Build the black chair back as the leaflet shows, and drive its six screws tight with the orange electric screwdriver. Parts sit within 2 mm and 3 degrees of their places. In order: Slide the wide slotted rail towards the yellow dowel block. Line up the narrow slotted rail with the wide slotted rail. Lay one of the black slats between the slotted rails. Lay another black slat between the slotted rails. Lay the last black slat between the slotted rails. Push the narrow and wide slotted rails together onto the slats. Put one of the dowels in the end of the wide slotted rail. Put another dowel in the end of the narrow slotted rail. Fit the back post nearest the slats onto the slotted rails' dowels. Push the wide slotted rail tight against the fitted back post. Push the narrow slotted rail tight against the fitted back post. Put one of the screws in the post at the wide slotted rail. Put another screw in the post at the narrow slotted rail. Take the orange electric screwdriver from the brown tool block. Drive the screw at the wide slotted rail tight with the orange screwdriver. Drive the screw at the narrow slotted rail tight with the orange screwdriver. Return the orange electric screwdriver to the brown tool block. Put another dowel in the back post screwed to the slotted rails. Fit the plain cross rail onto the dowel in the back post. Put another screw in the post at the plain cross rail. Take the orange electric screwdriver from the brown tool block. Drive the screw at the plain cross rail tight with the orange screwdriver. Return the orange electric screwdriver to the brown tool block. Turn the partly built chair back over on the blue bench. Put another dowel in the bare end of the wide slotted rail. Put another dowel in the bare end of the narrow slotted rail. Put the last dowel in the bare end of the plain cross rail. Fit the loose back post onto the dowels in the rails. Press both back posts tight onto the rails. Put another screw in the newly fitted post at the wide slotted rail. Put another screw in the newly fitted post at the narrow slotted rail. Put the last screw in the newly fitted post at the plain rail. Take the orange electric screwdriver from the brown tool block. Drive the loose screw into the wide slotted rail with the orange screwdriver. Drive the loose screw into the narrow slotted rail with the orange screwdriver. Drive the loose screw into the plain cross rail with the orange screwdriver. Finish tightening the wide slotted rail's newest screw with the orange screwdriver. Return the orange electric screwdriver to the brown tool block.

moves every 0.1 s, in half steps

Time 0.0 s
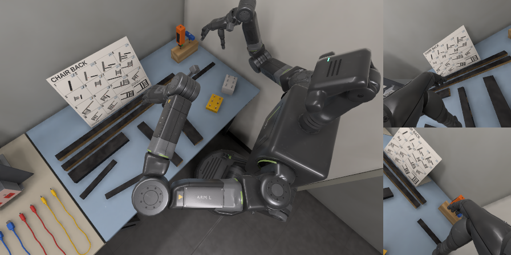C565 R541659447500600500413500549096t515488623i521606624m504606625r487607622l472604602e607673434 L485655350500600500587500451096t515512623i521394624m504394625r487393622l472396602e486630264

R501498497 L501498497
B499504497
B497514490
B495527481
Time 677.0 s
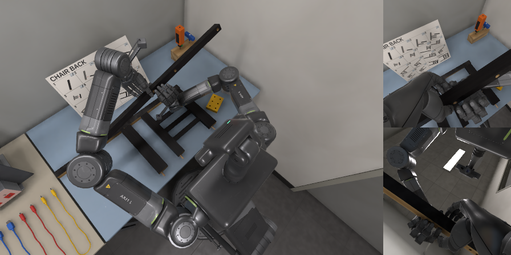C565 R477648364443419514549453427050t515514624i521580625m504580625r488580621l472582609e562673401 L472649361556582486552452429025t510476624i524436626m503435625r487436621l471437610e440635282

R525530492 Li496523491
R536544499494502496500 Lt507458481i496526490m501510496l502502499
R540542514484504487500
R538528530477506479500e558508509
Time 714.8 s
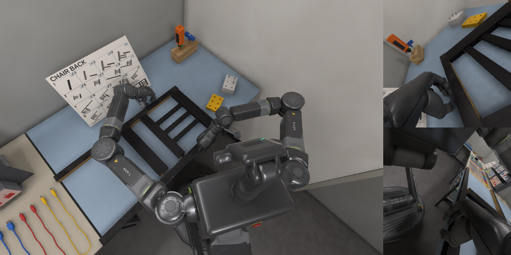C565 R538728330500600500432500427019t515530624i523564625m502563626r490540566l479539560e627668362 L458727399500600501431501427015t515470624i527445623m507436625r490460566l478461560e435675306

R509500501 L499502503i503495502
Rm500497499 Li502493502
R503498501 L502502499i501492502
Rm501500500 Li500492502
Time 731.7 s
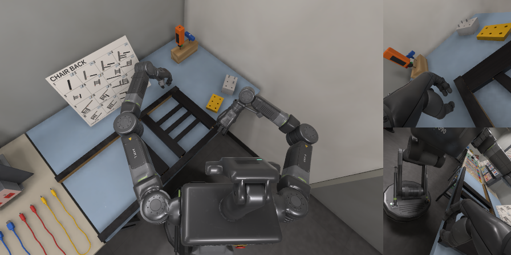C565 R562716354500600500429500430020t515529624i523564625m506564625r490540566l479539560e637678328 L480717422500600500430500429019t516470624i524436626m507436625r490460566l478461560e452669330

R502542499 L500538496e504514500
R501550497 L500548496
R499540498502498499500 L502538495
R496526501 L506526493
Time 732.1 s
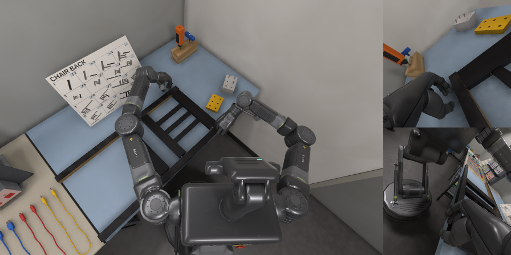C565 R563725354500600500429500430020t515529624i523564625m506564625r490540566l479539560e637682327 L480725422500600500430500429019t516470624i524436626m507436625r490460566l478461560e452673330

R493514505 L508514493
R490504508500500500500e484496509 L512506491
R489500511 L513502490
R489496511 L515498490
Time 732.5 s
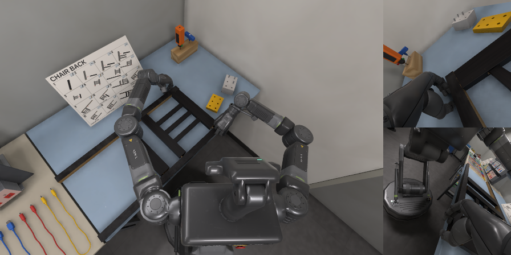C565 R561728356501600500430500429020t515529624i523564625m507564625r490540566l479539560e635682328 L481728421500600500430500428019t516470624i523436625m507436625r490460566l478461560e451674329

R489498511 L516500487499502498500
R487498511m499500501 L518500486
R484498513 L520500486i502499500
R482498514 L524502484
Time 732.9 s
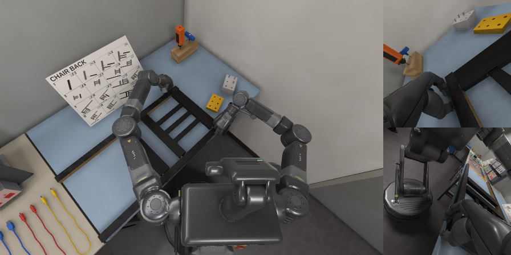C565 R560728357501600499431500428020t515529624i523564625m509564625r490540566l479539560e633682329 L482727420500600501431501427019t516470624i521436625m507436625r490460566l478461560e449674328

R483498516 L525502481
R481498516m497500501 L529504480i504499500
R479500517m496500501 L532504479
R477500518m495499501 L534504478i505500500
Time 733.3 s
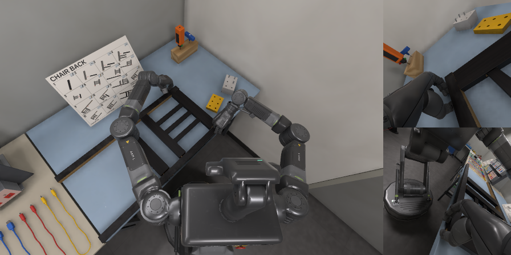C565 R559727358502600499431500427021t515529624i523564625m510565625r490540566l479539560e631682330 L482727420500600502433501426020t515470624i520434625m507436625r490460566l478461560e447674327

R477500518m494499501 L538504476i506501500
R477500518
Rm493498500 L539504478t500501501i507503500
Rm493497500
